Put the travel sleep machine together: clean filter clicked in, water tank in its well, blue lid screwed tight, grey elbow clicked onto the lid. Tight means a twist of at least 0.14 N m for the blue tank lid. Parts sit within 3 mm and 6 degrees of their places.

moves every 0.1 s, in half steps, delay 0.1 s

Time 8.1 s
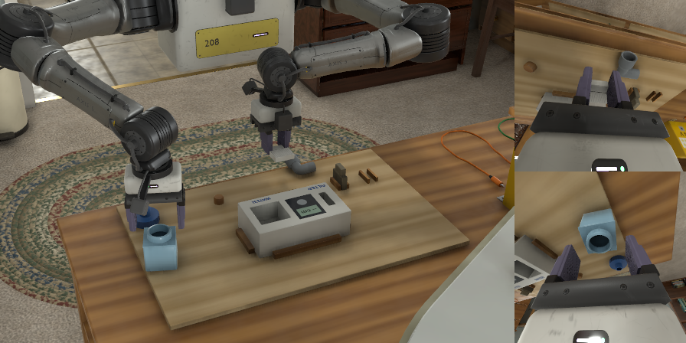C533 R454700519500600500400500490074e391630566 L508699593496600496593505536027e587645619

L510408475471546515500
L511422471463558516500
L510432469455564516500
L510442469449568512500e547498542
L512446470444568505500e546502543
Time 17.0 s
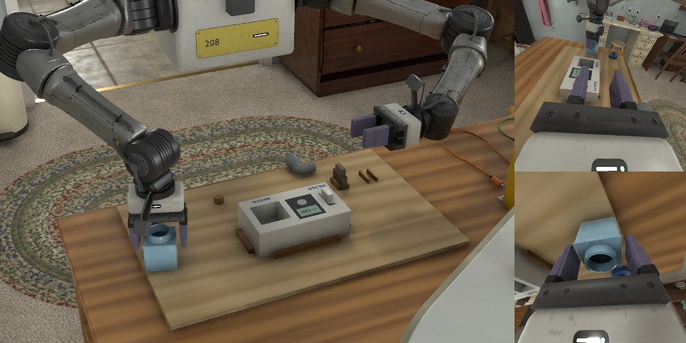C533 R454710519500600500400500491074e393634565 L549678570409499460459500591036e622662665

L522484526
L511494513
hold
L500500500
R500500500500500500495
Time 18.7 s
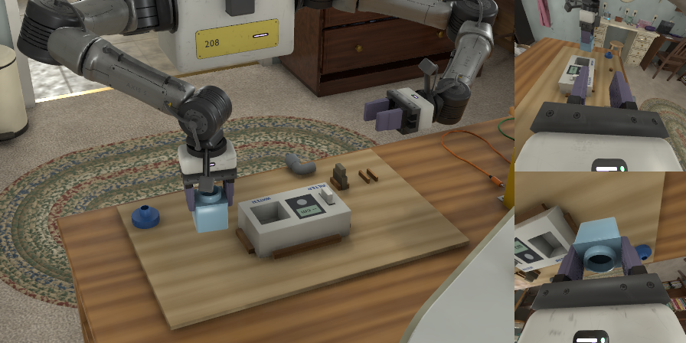C533 R482693530500600500404500473057e413624562 L554675575408499460460500592036e623661669

R592498537500484500500
R574506528500486500500
R551510517500490500500
R532512512499494498500
R515506507499496498500
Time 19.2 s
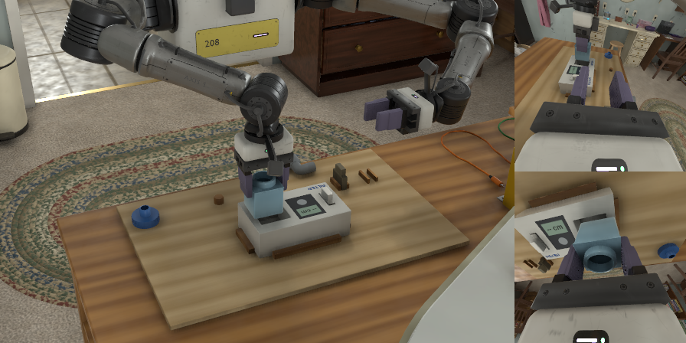C533 R503693537499600500408500462057e428625560 L554675575408499460460500592036e623661669

hold
hold
R499500498
hold
R500502500
R500504500
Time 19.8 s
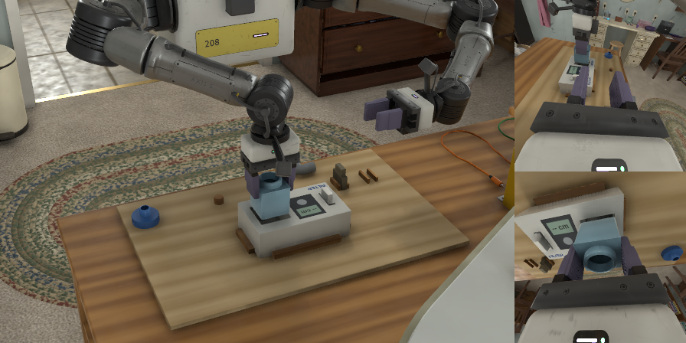C533 R504694538500600500408500460057e428626560 L554675575408499460460500592036e623661669

R500506500
R500506500
R500508500
R500510500
R500510500
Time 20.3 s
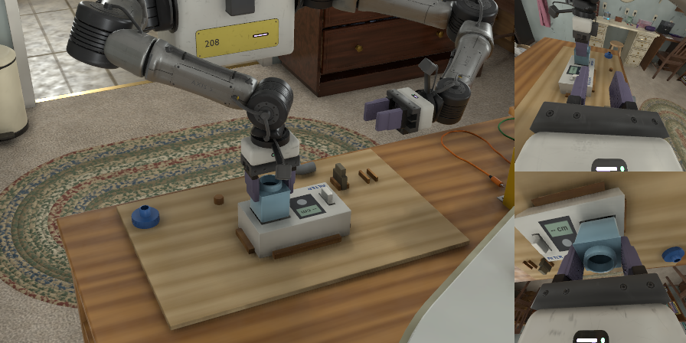C533 R504696538500600500408500460057e429627560 L554675575408499460460500592036e623661669

R500510500
R500512500
R500512500
R500510500501500502500
R500510500
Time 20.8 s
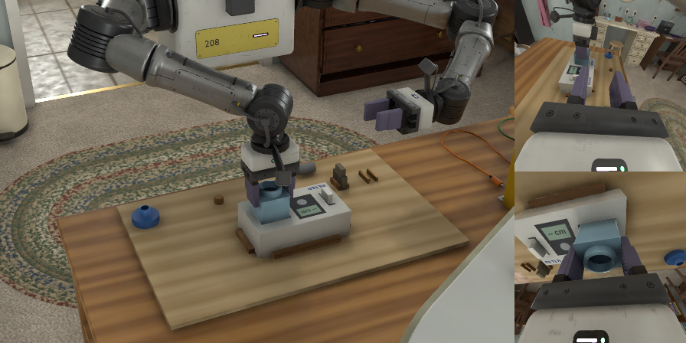C533 R504699538500600500408500461057e429629560 L554675575408499460460500592036e623661669

R500510500
R500510500e500502500
R500510500e504498501
R500512500
R500512500
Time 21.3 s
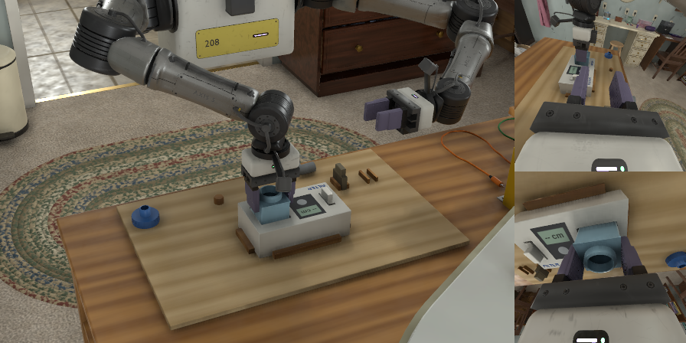C533 R504702538499600500408499461057e430629559 L554675575408499460460500592036e623661669

R498510501
R500510500
R500510500
R500512500
R500510500
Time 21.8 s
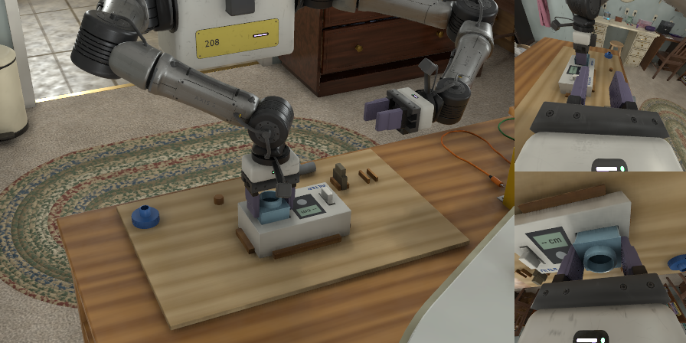C533 R504705538499600500408499461057e430631559 L554675575408499460460500592036e623661669

hold
hold
hold
R500500500500500500512
hold
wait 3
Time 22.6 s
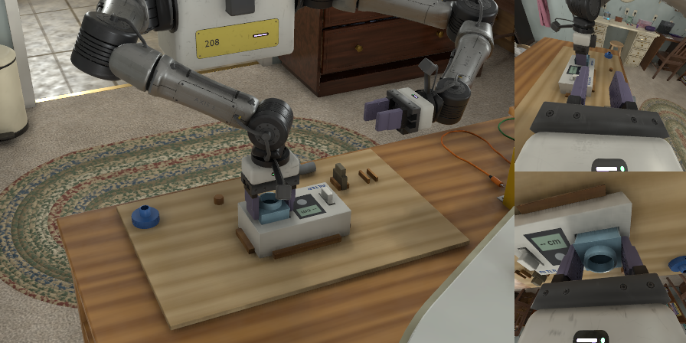C533 R504705538500600500408500461068e430631559 L554675575408499460460500592036e623661669

hold
R500498500
R498490501
R498478501
R492464501500492500500
R484452502500480500500
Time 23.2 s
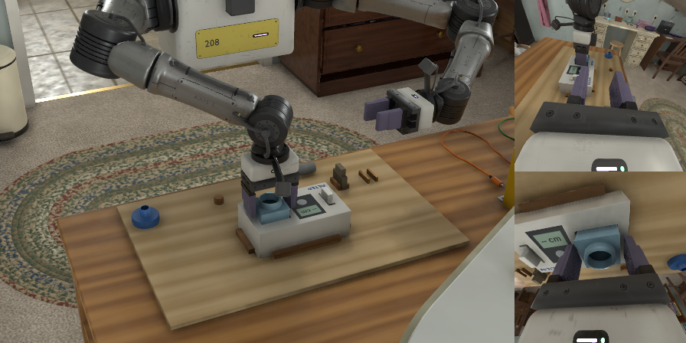C533 R504702538499600500408500460069e429629559 L554675575408499460460500592036e623661669

R470444505500462500500e462468507
R457444509500446500500e450472508
R440456511500432500500e433480510
R426472514502422499500e423490511
R414490516502416499500
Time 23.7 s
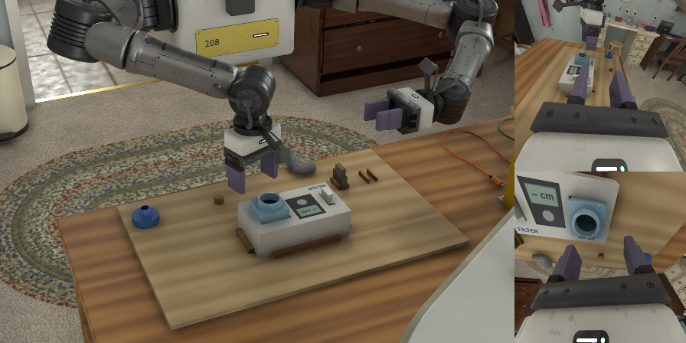C533 R492689540500600500437500422069e413623562 L554675575408499460460500592036e623661669

R407502519500414500500
R401514521500412500500
R399522522500412500500e404522529
R401532521501414502500e412522532
R405538520501414502500e415528535
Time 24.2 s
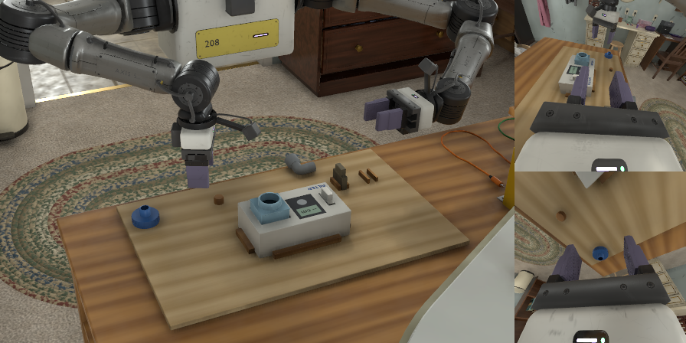C533 R466692546500600500513500401069e387629569 L554675575408499460460500592036e623661669

R413546517500416500500e421536535
R423552516500422500500e434532535
R439552514500436500500
R453548511500452500500
R469538507500470500500
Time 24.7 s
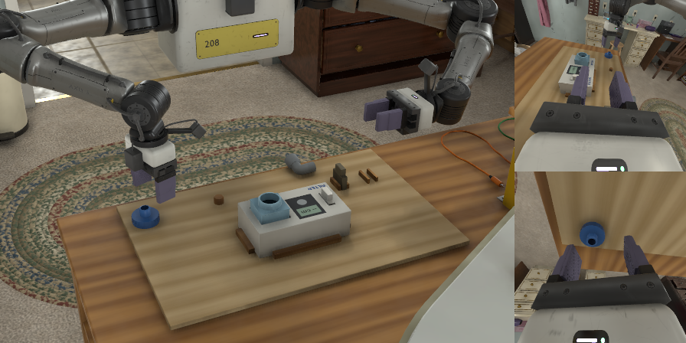C533 R446704550500600500573500432069e370637577 L554675575408499460460500592036e623661669

R482528502500486500500
R494514500501494502500
hold
R500500500500500500500
hold
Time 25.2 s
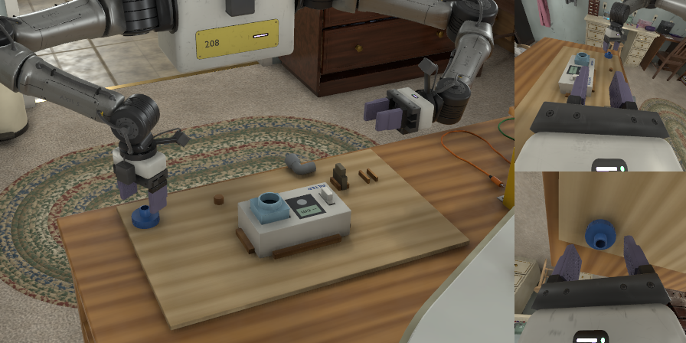C533 R442710551500600500580500440069e369639578 L554675575408499460460500592036e623661669

hold
R502508499
R502516499
R500526500
R500534500
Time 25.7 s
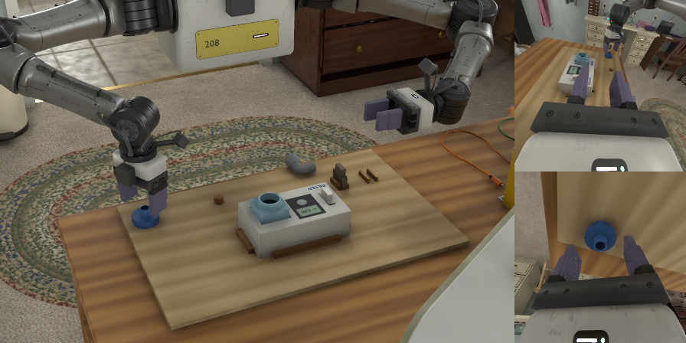C533 R442712551500600500580500440069e370640578 L554675575408499460460500592036e623661669

R500536500
R502530499
R500522500
R500512500
hold
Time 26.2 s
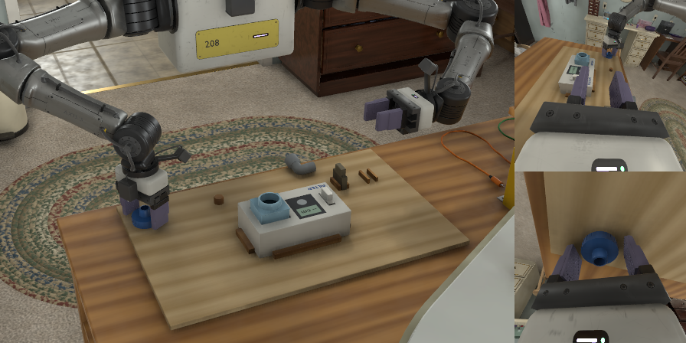C533 R442720551500600500580500440069e371643576 L554675575408499460460500592036e623661669

hold
R500500500500500500480
hold
hold
hold
hold
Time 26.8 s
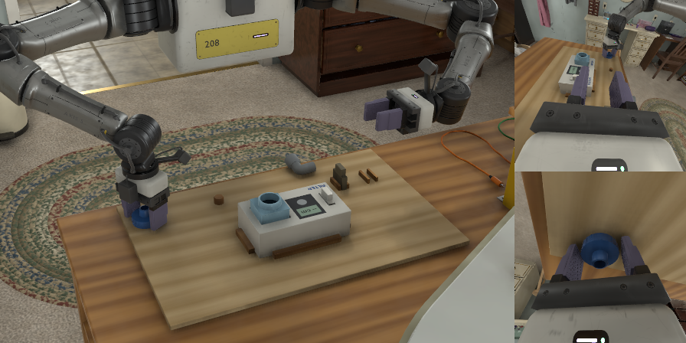C533 R442720551500600500580500440053e371643576 L554675575408499460460500592036e623661669

hold
hold
R500500500500500500496
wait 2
R500492500497498499500
R503482497492496496500
R507474495484488491500
R511468494474478486500
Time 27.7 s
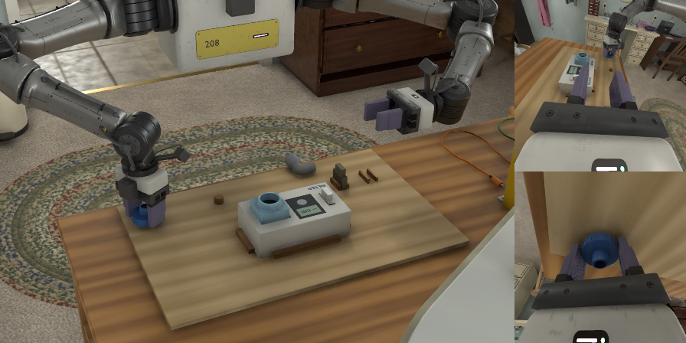C533 R443717550502600496582496442052e369642578 L554675575408499460460500592036e623661669

R517464489460466483500e467494527
R523462487449456478500e463498533
R529466487444450476500
R532468488442446474500
R536468489440442477500
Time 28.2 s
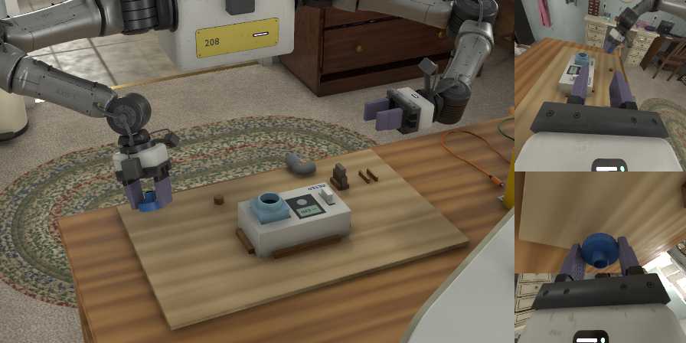C533 R449708547529588461592463485052e359644587 L554675575408499460460500592036e623661669

R539468490440440481500
R542470491441438485500
R544470492440438488500
R544472492441438490500
R545474494442436492500
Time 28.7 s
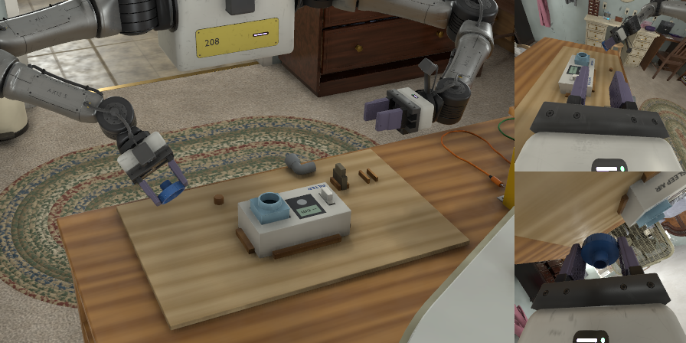C533 R460700545567554449573463557052e355648591 L554675575408499460460500592036e623661669

R547476495443436495500
R548478497442436498500
R548480497442436500500
R547482500444436504500
R547482500443436506500
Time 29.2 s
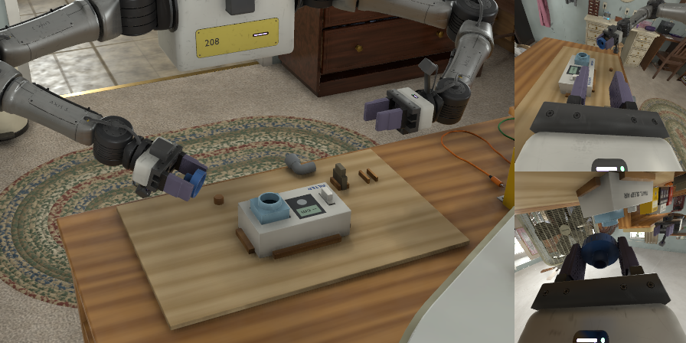C533 R473694544592531476523506597052e361653585 L554675575408499460460500592036e623661669

R546484498443436506500
R546490498444436510500
R545492501445436512500
R544492499445436514500
R542496498445436518500e574470452 Le500502500
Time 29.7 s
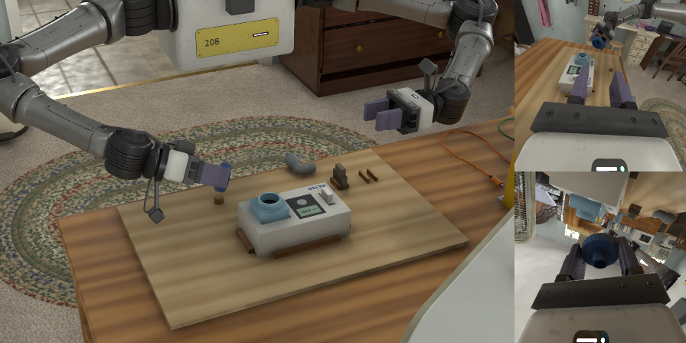C533 R485691544591537517464554576052e375653573 L554675575408499460460500592036e623661669

R539498496444438521500e580460451
R538500494445440524500
R536502493446440526500
R533504492447440530500
R529506492447442534500
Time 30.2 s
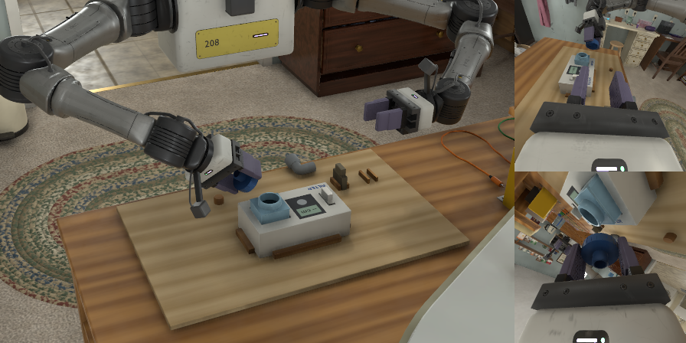C533 R495691542563569536424565508052e398642562 L554675575408499460460500592036e623661669

R526506490447444536500e589444482
R524510489449448540500e594438489
R521512488449452542500
R517512489457460539500
R514512491465468532500
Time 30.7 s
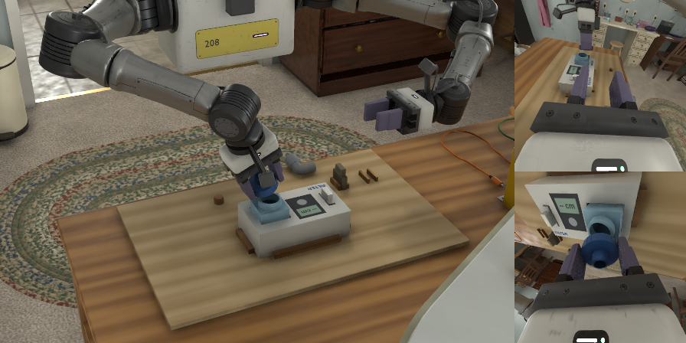C533 R502693539517597516420523445052e421628560 L554675575408499460460500592036e623661669

R510512492475478524500
R509510495484488514500
R506506498494494507500
hold
R500500500500500500500
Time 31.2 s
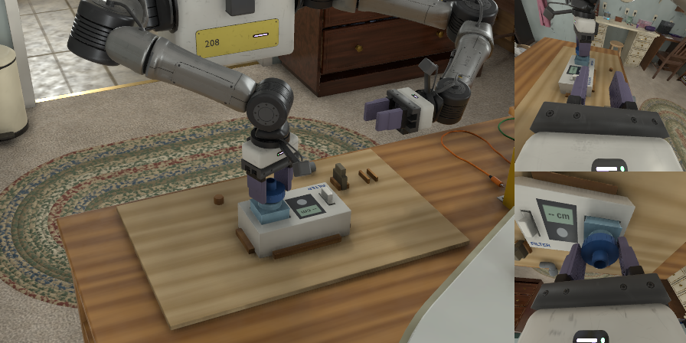C533 R504696538500600500427500432052e429625560 L554675575408499460460500592036e623661669

hold
hold
R499502503
R499504503
R498506501500502500500
R500506500
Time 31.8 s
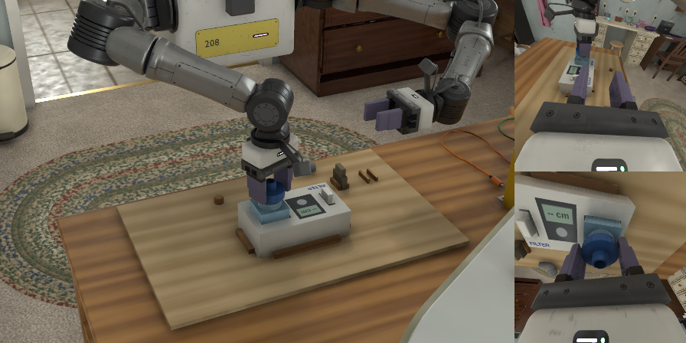C533 R504696538500600500427500432052e429625560 L554675575408499460460500592036e623661669

R500508500
R500510500
R500512500
R500510500
R500506500
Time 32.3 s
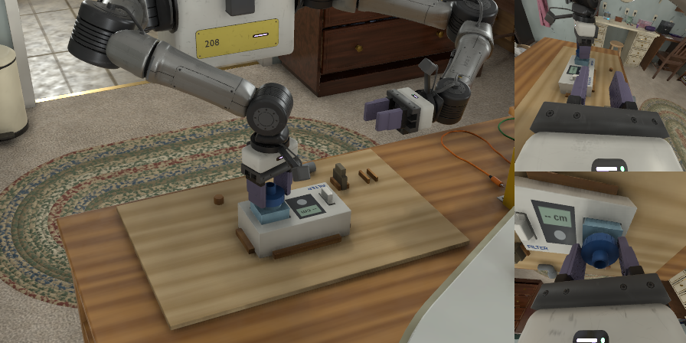C533 R504699538500600500426500432052e429627560 L554675575408499460460500592036e623661669

hold
hold
R500504500500546500500e503490503
R500504500500592500500
R500504500500612500500
R500504500500614500500e508480505
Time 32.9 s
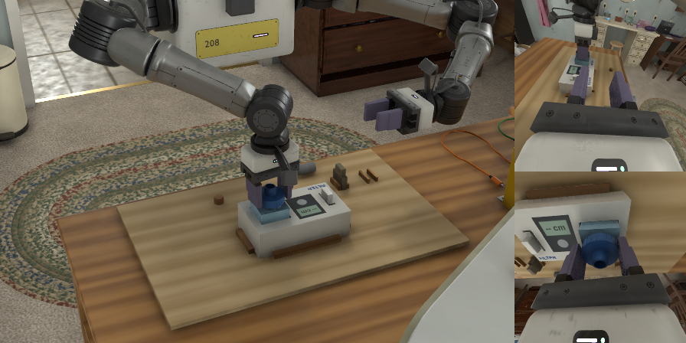C533 R504699538500600500405500469052e430624561 L554675575408499460460500592036e623661669

R500504500500612500500
R500504500500612500500
R500504500500614500500
R500504500500614500500e503498501
R500504500500614500500
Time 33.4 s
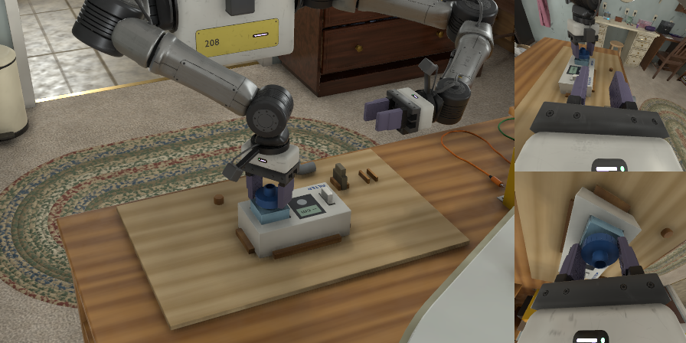C533 R504699538500600500426500567052e433621562 L554675575408499460460500592036e623661669

R500504500500614500500e499506498
R500504500500612500500
R500504500500612500500e497506499
R500504500500612500500
R500504500500614500500
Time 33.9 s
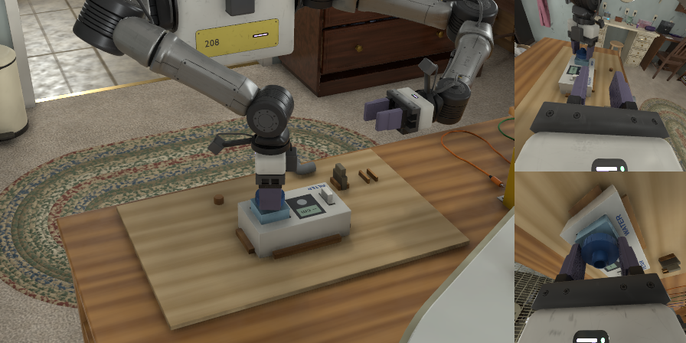C533 R504699538500600500521500598052e433621562 L554675575408499460460500592036e623661669

R500504500500614500500e497508497
R500504500500614500500
R500504500500614500500
R500504500500612500500e497504499
R500504500500612500500
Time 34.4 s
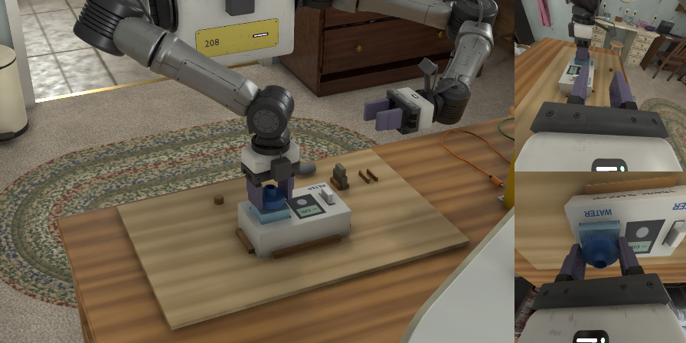C533 R504699538500600500595501530052e433621562 L554675575408499460460500592036e623661669

R498504501500614500500e497504499
R498504501500614500500e497504499
R498504501500612500500
R498504501500612500500e497504499 L500500500
R498504501500612500500
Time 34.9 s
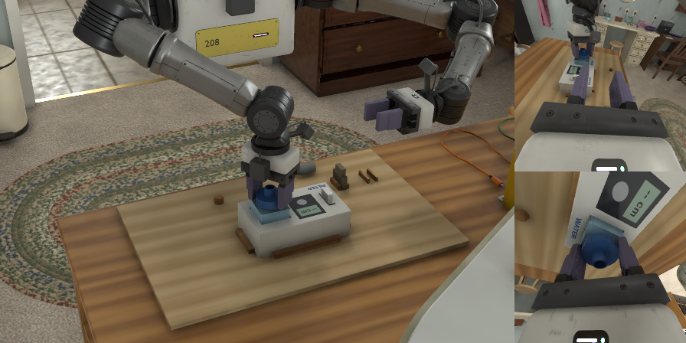C533 R504699538500600500574500433052e433621562 L554675575408499460460500592036e623661669

R498504501499614498500
R498502501500606500510
R498502501500566500508
R498500501500516500500
R498500501500458500500
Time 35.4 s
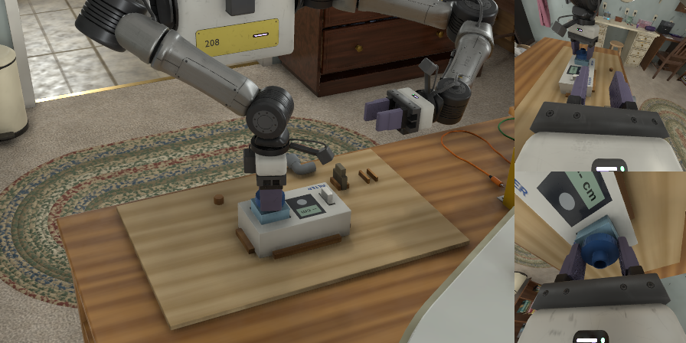C533 R504699538500600500502500400053e434619562 L554675575408499460460500592036e623661669

R500500500500412500500
R502500499500392500500
R501498497500388500500
R499500498500388500500
R500500500500388500500
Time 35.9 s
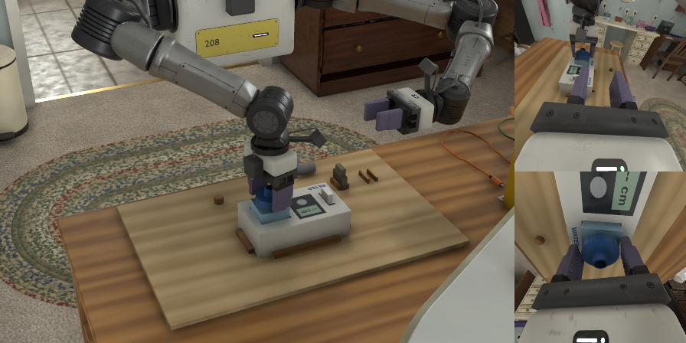C533 R504699538500600500576500435060e431624561 L554675575408499460460500592036e623661669

R501500502500388500500
R500500500500388500500e495510498
R500502500499388498500
R500500500499388498500
R500500500500388500500
